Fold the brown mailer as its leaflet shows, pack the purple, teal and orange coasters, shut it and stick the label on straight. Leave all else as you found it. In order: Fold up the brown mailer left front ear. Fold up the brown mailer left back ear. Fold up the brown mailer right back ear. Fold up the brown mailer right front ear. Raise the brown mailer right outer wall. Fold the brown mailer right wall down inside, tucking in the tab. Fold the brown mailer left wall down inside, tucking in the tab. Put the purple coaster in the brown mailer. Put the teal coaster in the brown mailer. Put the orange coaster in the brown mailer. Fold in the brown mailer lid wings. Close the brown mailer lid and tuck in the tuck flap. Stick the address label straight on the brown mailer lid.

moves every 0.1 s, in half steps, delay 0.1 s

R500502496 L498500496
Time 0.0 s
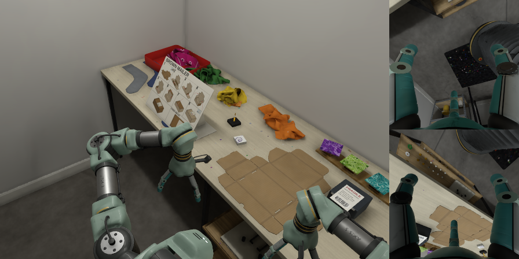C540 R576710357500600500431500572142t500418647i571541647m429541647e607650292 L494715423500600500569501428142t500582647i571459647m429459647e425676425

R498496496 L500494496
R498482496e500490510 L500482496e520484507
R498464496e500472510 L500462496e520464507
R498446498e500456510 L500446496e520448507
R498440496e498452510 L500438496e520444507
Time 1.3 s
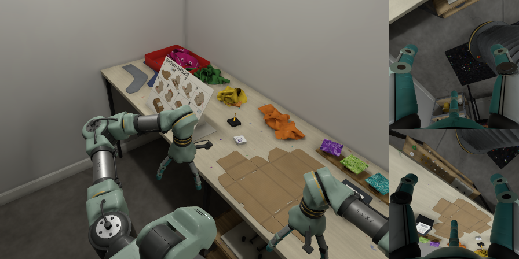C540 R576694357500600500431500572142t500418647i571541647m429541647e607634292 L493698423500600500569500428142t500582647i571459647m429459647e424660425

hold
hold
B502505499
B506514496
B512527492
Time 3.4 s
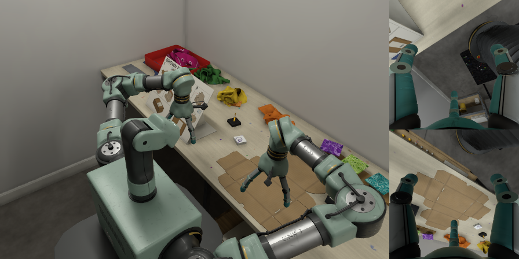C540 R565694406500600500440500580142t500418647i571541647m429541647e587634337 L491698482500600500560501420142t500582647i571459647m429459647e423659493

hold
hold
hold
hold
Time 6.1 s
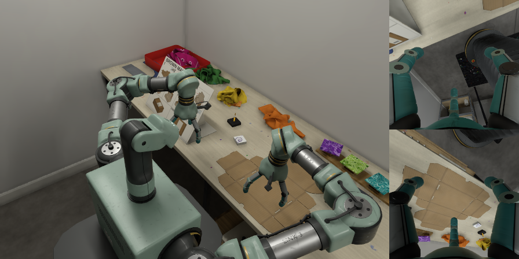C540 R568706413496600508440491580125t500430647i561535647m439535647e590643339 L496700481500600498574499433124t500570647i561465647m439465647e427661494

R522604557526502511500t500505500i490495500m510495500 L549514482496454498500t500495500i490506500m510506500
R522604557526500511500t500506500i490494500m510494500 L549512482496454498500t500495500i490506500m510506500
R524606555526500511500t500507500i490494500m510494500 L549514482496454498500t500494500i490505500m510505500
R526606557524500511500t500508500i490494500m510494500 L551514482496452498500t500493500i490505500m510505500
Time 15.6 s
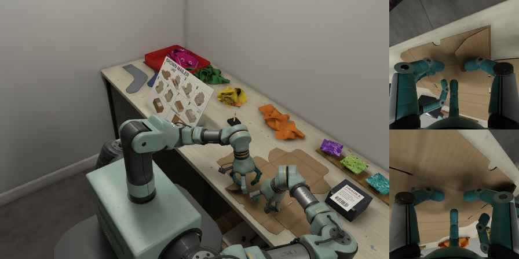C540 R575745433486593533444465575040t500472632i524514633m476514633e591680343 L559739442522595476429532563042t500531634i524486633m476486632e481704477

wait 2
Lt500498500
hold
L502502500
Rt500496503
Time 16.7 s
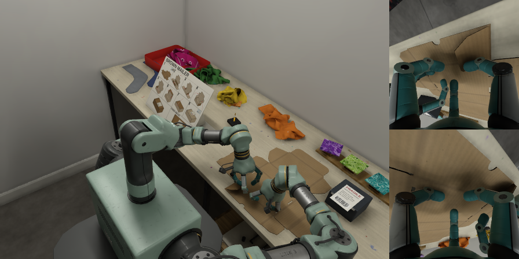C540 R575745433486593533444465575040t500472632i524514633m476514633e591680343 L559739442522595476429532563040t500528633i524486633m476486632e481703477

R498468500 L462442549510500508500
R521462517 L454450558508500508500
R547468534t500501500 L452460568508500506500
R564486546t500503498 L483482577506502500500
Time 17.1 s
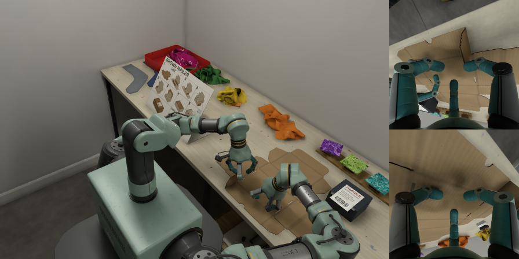C540 R576742434484593534444464575042t500469635i524514633m476514633e591678342 L553729452518597482428525565040t500528633i524486633m476486632e477694483

R570494552 L527498585506504496500
R572494554 L563510586506504494500
R568496548 L575512587506504494500
R547496530 L575512585508504492500
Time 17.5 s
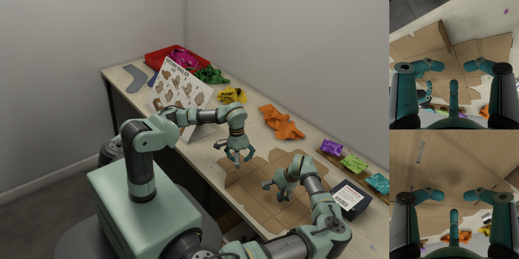C540 R588740443483593534444463574040t500471633i524514633m476514633e589677351 L554727467518597485429523567040t500528633i524486633m476486632e475689485

R520496511 L573510583508504492500
L571512582508504490500
L567520578506504492500
L550550560
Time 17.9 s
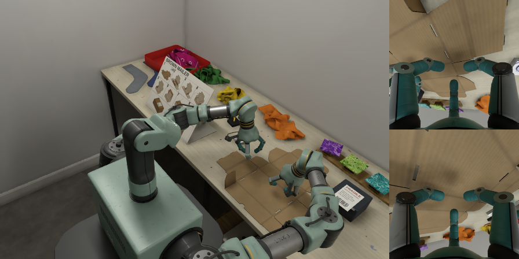C540 R595739448483592534444462574040t500471633i524514633m476514633e586677357 L568729482521597488432524569040t500528633i524486633m476486632e484685482

L531574535504502496500
L512566514504500496500
hold
hold
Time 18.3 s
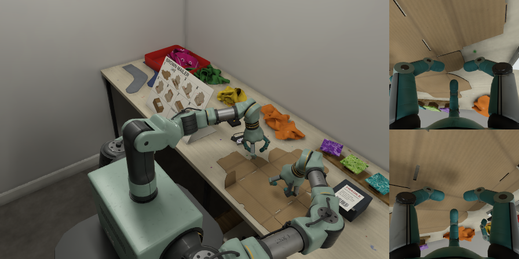C540 R595739447483592534444462574040t500471633i524514633m476514633e586677356 L576739491523597489434524571040t500528633i524486633m476486633e491687477

hold
hold
R498520496 L494518492
R498540496500498500500 L494534492500498500500
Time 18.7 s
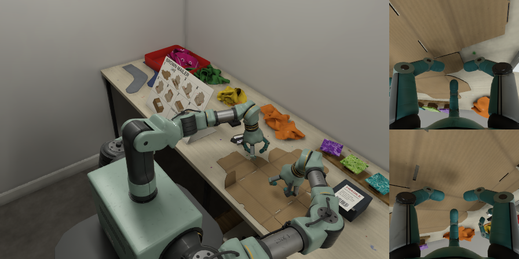C540 R595739447484592534444462574040t500471633i524514633m476514633e586677356 L576740492524597490434524571040t500528633i524486633m476486633e491687477

R498552496 L492546492
R496544496 L496538492
R496528494 L500524488
L507510480
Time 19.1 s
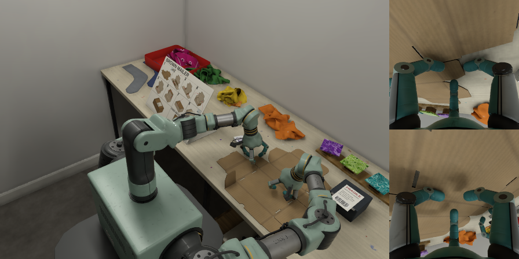C540 R596745447483592534444463574040t500473632i524514633m476514633e585680357 L576747491524597490433524570040t500528633i524486633m476486633e491691476

L511504478
R492520498t500496502 L513502476
R492520498t500495503 L511496480
Rt500495503 L509488482
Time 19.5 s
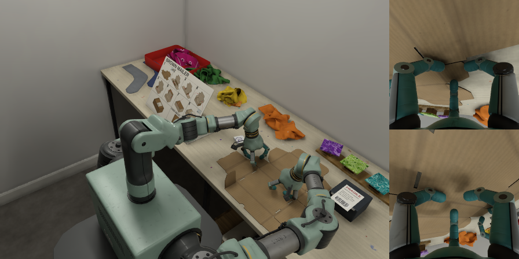C540 R596746447485593533443465574038t500475631i524514633m476514633e585680358 L577747489524597491433523570041t500530632i524486633m476486632e493691474

Rt500495503 L507482484
L505476484t500494498
Rt500495503 L505474482
L507470478t500491497
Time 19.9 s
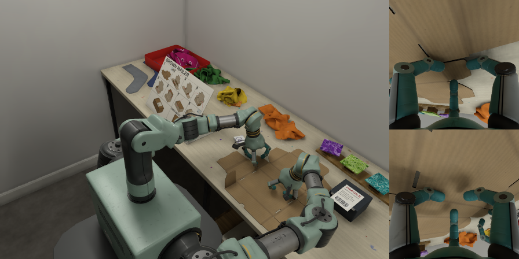C540 R596746448485593533443465575040t500473631i524514633m476514633e585680359 L578745488524597491433523570044t500534635i524486633m476486633e493690474

L511468474t500490496
Rt500495504 L515466468t500489496
L521468461
L526470455t500489496
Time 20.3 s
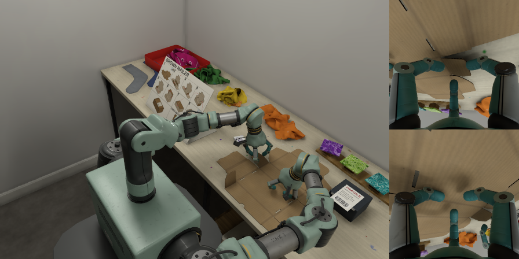C540 R595745448486593532443465575040t500472632i524514633m476514633e585680359 L579740487524597491433523570043t500533634i524486633m476486633e494687475

L532476447t500489497
L532486445
L532494449496500498500t500498502
Rt500495502 L528500455492500496500t500503504
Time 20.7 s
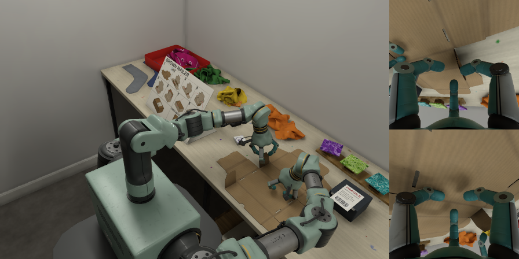C540 R596745447485593533443465574040t500472633i524514633m476514633e585680359 L584734480524597491433523571035t500520627i524486633m476486632e498684472

L528510453490500492500t500505505
L528520453490502492500t500507506
L528530451490502492500t500508506
Rt500494503 L525530457490502494500t500506503
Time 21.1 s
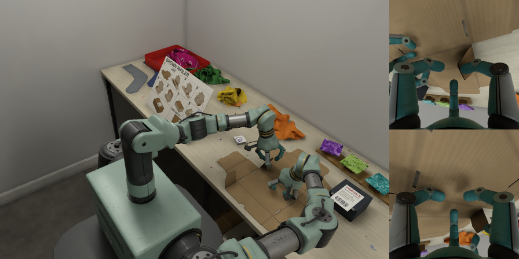C540 R596745447485593533443465574040t500473632i524514633m476514633e585680359 L589735472527595486434529570037t500523631i524486633m476486632e502685469

L515524468t500505502
Lt500503501
L498504494t500502500
Lt500501499
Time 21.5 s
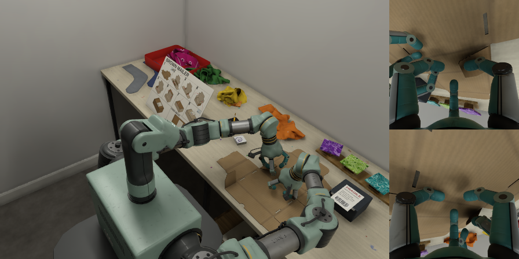C540 R596745448485593533443465574040t500472633i524514633m476514633e585680359 L593739467529594482435533569041t500530635i524486633m476486633e504688465

Rt500494503
Lt500500499
Rt500494502 L496500496
Lt500499499
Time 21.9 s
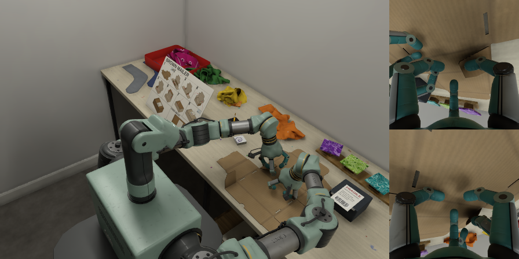C540 R596745448485593533443465574040t500472633i524514633m476514633e585680359 L593739467530594482436533569042t500530633i524486633m476486632e504688465

Rt500493502
Lt500498499
hold
Rt500494503 L494498498
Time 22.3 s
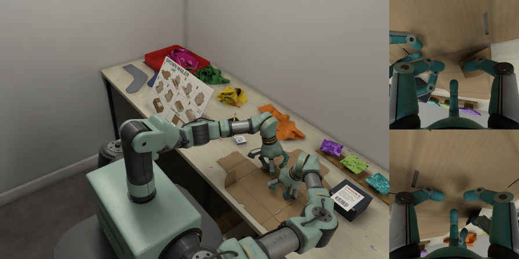C540 R595745448485593533443465574040t500471632i524514633m476514633e585680359 L593739467530594482436533569041t500529633i524486633m476486632e504688465

L486486510502498502500e517492483
R494514494 L477470523506498504500
R494482494t500495503 L473454529508498504500
R500448490 L473446523508500504500t500500501
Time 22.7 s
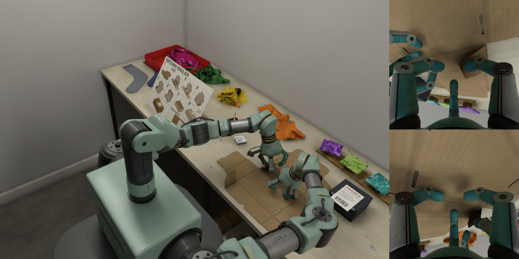C540 R595745448485593533443465574040t500471632i524514633m476514633e585680359 L592737469529594483435532569040t500528632i524486633m476486633e503688466

R527436471500506500500 L476452491502508502500
R554442450496510496500t500503499 L478466455494516498500
R576462431492514492500t500504498 L478480429486522494500
R584470429492514492500t500504498 L483490425484524493500
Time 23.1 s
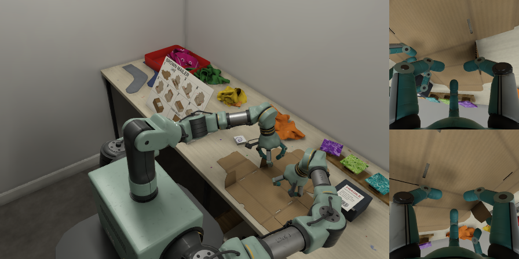C540 R600737444486594532445465576043t500467635i524514633m476514633e587674355 L588729470527595484437530572040t500528633i524486633m476486632e500684470

R586476429490516490500 L488516448488516496500
R584486433490514490500 L493544474
R564520446492512492500t500501500 L494566492
R541554463494508494500 L494568498
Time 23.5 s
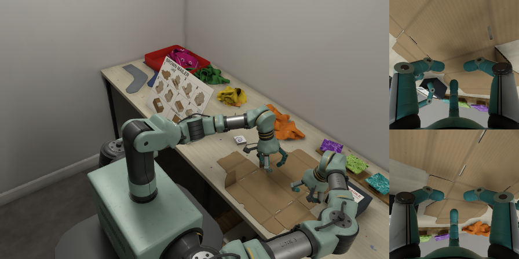C540 R616733432494596529450472582041t500471633i524514633m476514633e590669348 L586730460527593475446537576040t500528633i524486633m476486633e498689470

R515558480 L494548498
hold
hold
hold
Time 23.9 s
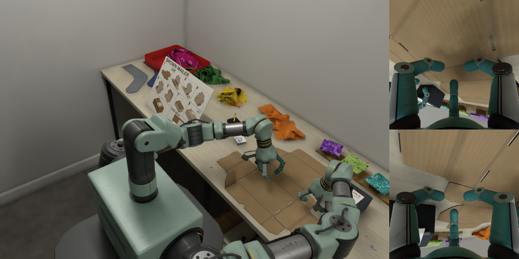C540 R622740428497596526453476585040t500472633i524514633m476514633e590673347 L586740460527593474446537575040t500528633i524486633m476486633e498694469

R490516494 L494518498500502500500
R490534492500502500500 L494536500500504500500
R490546492 L494548500
R490538496 L496542498
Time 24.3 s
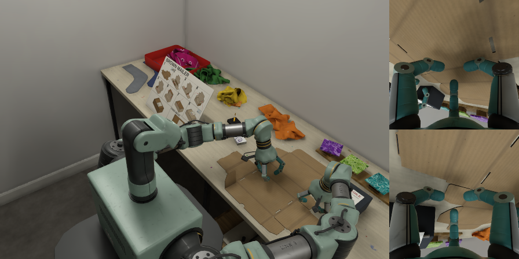C540 R622741428497596526453476585040t500472633i524514633m476514633e590674347 L586741460527593474446537576040t500528633i524486633m476486633e498695469

R488522504 L496526496
R482510509 Lt500501500
R481504517 Lt500502501
R481504517 L496518494
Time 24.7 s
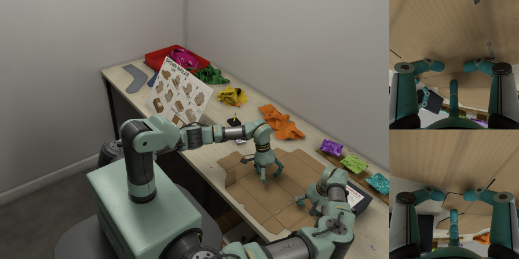C540 R621747428497596526453475585040t500472633i524514633m476514633e590677348 L586746460527593475447536577039t500526632i524486633m476486633e498696468

R484496513 Lt500503502
R486488510
R486482508 Lt500503502
R488476508t500505499 Lt500503503
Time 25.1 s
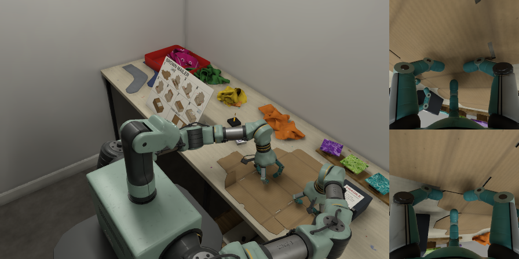C540 R620747430498597526454476585043t500467634i524514633m476514633e589677350 L586746460526594476447535577040t500527631i524486633m476486633e498696468

R486474510t500507498
R484472511t500509497
R479470515t500510496
R475466521 Lt500503502
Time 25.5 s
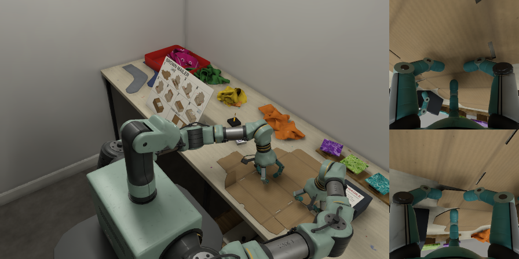C540 R619743431498597526454476585044t500466635i524514633m476514633e589674350 L586746460526594476447534577040t500528632i524486633m476486632e498696468

R469466529t500511495
R465470535t500511496 Lt500503502
R461478543t500510497
R458486545t500506500
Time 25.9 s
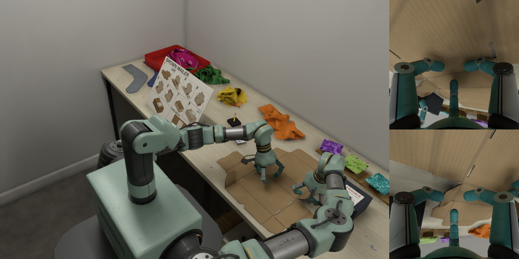C540 R617736434498597526453476585039t500473629i524514633m476514633e588670353 L586746460526594476447534577041t500529633i524486633m476486632e498696468

R461494543504500502500t500501503
R465498539506500504500t500497504
R465508539510500506500t500494506
R463518541510500506500t500493506
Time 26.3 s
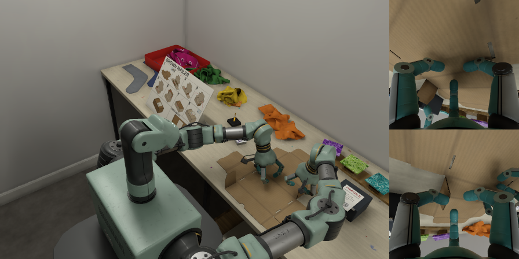C540 R611733442497596527454474585034t500481628i524514633m476514633e586669358 L586746460526594476447535577040t500527632i524486633m476486633e498696468

R463532539510500506500t500492505
R465534535510500506500t500494503
R475524521
R486514508504500502500t500497501 Lt500504503
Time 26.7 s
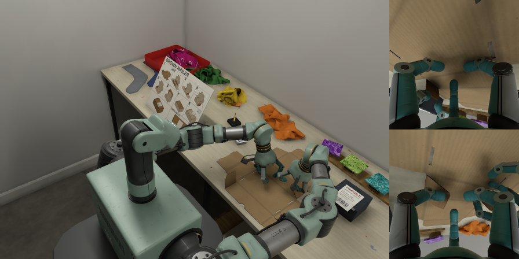C540 R605737450493594533455468583040t500472634i524514633m476514633e583674363 L586746460526594476447534577040t500528632i524486633m476486633e498696468

Rt500498500
Rt500499499 Lt500505503
Rt500500499
hold
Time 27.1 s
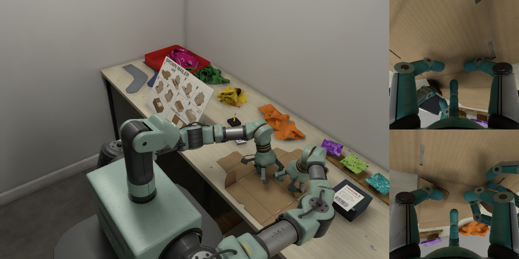C540 R604739452492594534455466582042t500470634i524514633m476514633e583675363 L586746460526594476447534577040t500528633i524486633m476486632e498696468

Rt500501499 Lt500504502
hold
Rt500501499
Rt500501499
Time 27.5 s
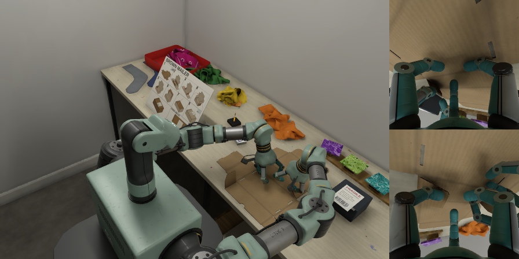C540 R604739451492594534455466582041t500470633i524514633m476514633e583675363 L586746460526594476447534577040t500528633i524486633m476486633e498696468

hold
Rt500501500 Lt500505502
Rt500501500
R496502498
Lt500504501
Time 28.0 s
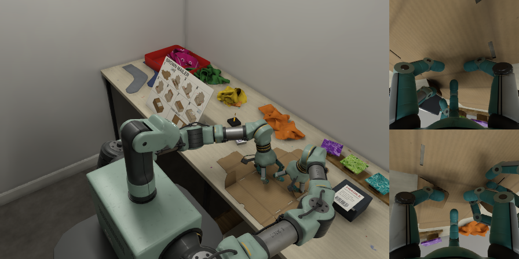C540 R604739451492594534455466582040t500471632i524514633m476514633e583675363 L586745460526594476447534577040t500528633i524486633m476486633e498696468

R496502498
hold
Rt500501501
Lt500505503
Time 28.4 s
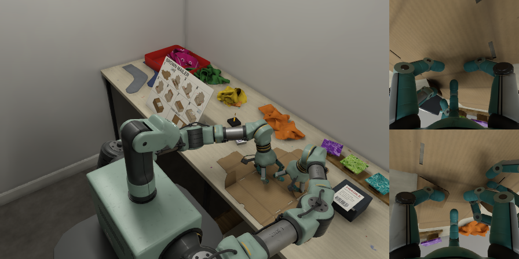C540 R604739452492594534455466582040t500472632i524514633m476514633e582675364 L586746460526594476447535577040t500528632i524486633m476486632e498696468

hold
hold
R507482480496500498500
R517462465492500496500t500499500 L494514498t500504503
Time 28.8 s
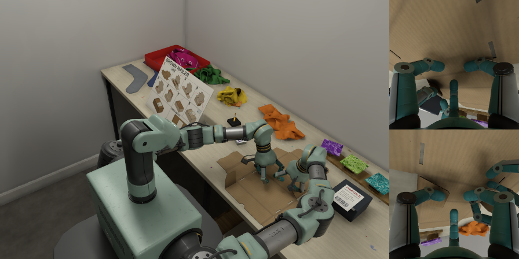C540 R604739452492594534455466582040t500473633i524514633m476514633e582675364 L586746460526594476447535577040t500529632i524486633m476486632e498696468

R528444451490502492500 L494490498
R530444445490500492500 L490464494
R540452435490502494500 L471460479t500503502
R539462423492500496500 L445466460t500499499
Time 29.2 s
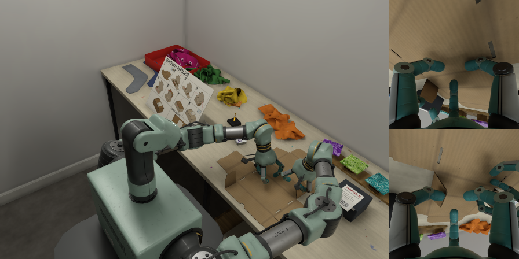C540 R609731446496595530454472584040t500472633i524514633m476514633e585669359 L586744460526593475447535577042t500531635i524486633m476486632e498695468

R505480412494502500500 L424486445t500497498
R463496409494502502500 L420492441t500497498
R431510408494504506500 L420494441
R423514409494504508500 L426496445e464532509
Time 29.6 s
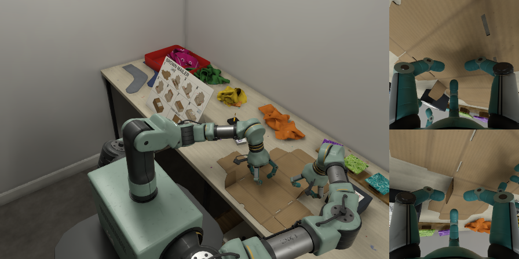C540 R613726434497596526454475585040t500472633i524514633m476514633e591664347 L577740454527593474447537576042t500530634i524486633m476486632e489699474

R421516409496506510500 L447498462
R421516411494504510500 L473500481
R421518411494504510500
R425524415494504508500
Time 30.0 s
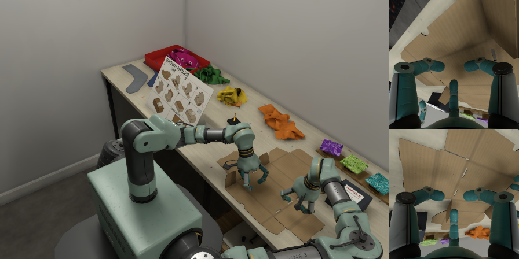C540 R599729416494597524458476588040t500472633i524514633m476514633e595665330 L566739445527593474447537576041t500529633i524486633m476486633e482703477

R440552434496504506500
R459574457e500542488
R481566479498500504500e498540508
hold
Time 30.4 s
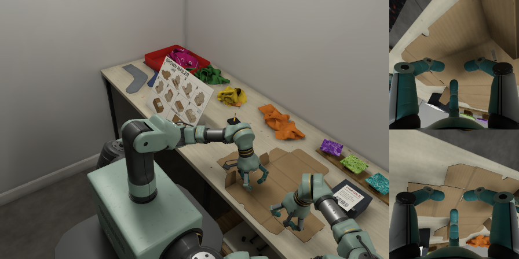C540 R588736404491597521461477589040t500472633i524514633m476514633e596669320 L566739445527593474447537576041t500529633i524486633m476486633e482703477

R496506498
hold
hold
hold
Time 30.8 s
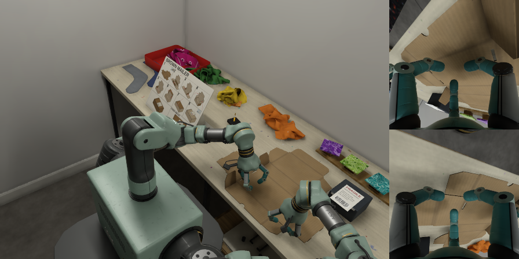C540 R587741403489597521461477589040t500472633i524514633m476514633e596671319 L566739445527593474447537576041t500529633i524486633m476486633e482702476

hold
hold
R496498498 L496498500
hold
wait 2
